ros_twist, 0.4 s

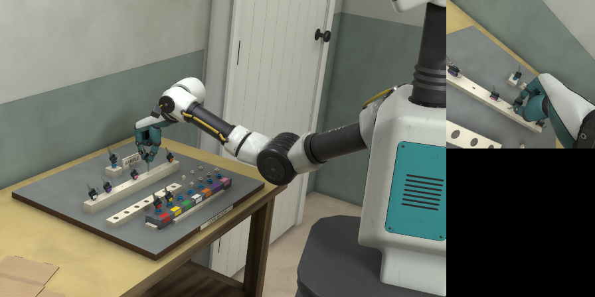R 652 -443 100, 0 0 -100, 96 -27 0, 0, tips 15 37 124, 16 56 126, 6 44 68, -9 40 61, -21 40 55. Base. Camera 79 1024 773, 23 -90 -38, -96 -28 9

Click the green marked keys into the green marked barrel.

twist: {linear: {x: -0.118, y: 0.078, z: 0.023}, angular: {x: 0.00, y: 0.00, z: -0.09}}
gripper: {position: 0.000}
thumb: {thumb_x: 0.000, thumb_y: 0.000, thumb_z: 0.000}
index: {index_x: 0.000, index_y: 0.000, index_z: 0.000}
middle: {middle_x: 0.000, middle_y: 0.000, middle_z: -0.008}
ring: {ring_x: -0.001, ring_y: 0.001, ring_z: -0.004}
little: {little_x: -0.001, little_y: 0.001, little_z: -0.005}
cmd_vel: {linear: {x: 0.000, y: 0.000}, angular: {z: 0.000}}
